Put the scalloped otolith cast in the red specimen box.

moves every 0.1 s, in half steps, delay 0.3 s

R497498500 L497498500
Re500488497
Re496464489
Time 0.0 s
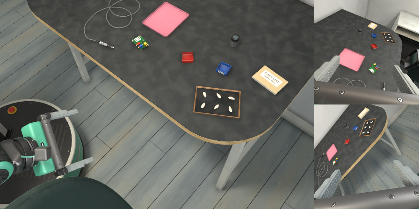C559 R446678332563557552530543415110e345678247 L447664491578548461457496410110e348699551

Re494452485
Re493454487
Re495460491 L498498499
R497498498e496460492
Re495468494
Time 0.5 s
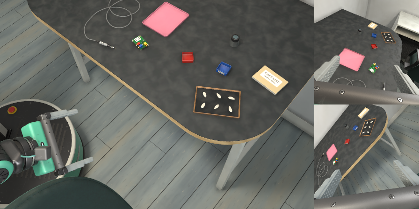C559 R446678332563558552530543415110e343669244 L447664491578549461457496410110e348699551

R498498499e496472495
Re498472496
Re498474496
Re500474497
Re500480497
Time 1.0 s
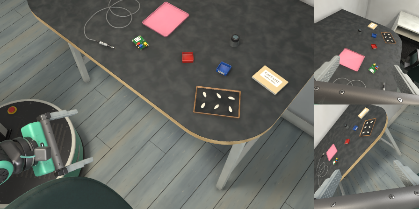C559 R446678332563558552531543415110e342660243 L447663491578549461457496410110e348699551

Re500478497
Re500476497
Re501478498
Re497480500
R498498499503500500500e500480500 Le499500502
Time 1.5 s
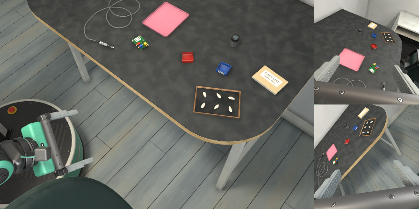C559 R446678332563558552531543415110e341653242 L447663491578549461457496410110e348699552

Re500476500 Le502498501
R497498500e502478501 Le502498501
Re503482502
Re503480502
Re503478502
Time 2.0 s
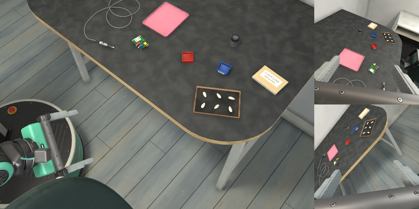C559 R446678332563557552531544415110e340647242 L447664491578549461457496410110e348699552

R499498502e503474502
Re503474502
Re503480502
R497498500
hold
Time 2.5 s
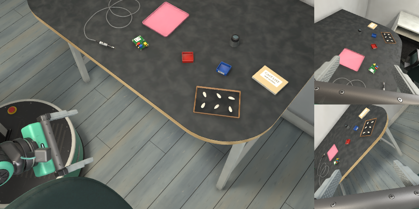C559 R447678332563557552531543415110e341641242 L447664491578549461457496410110e348699552

hold
hold
R508504506498500499460
R519510515500500497460
R536520525499498494460e550480513
R548526532499498492460
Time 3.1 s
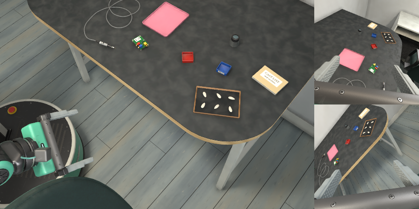C559 R447678332563557552531543415108e342639243 L447664490578549461457496410110e347699551

R564532539499498489464
R573538543497496488500
R576538546494496485500
R575536543495496484500e583528536
R577538541494494485500e583530543
